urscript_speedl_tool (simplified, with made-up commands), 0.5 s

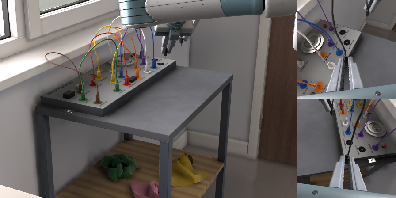R 146 495 1964, -48 72 -50, -73 -1 68, 11. L 70 491 1759, -13 75 65, 99 4 15, 11. Base. Camera 1394, 0 36 93, 100 -1 0

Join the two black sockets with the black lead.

right: speedl(in_tool([0.049, 0.105, 0.129, 0.00, 0.10, 0.02]), a=5)
right: rq_move(255)
left: speedl(in_tool([0.084, -0.003, 0.159, 0.01, 0.19, -0.10]), a=5)
left: rq_move(255)
set_base([0.000, 0.000, 0.000])
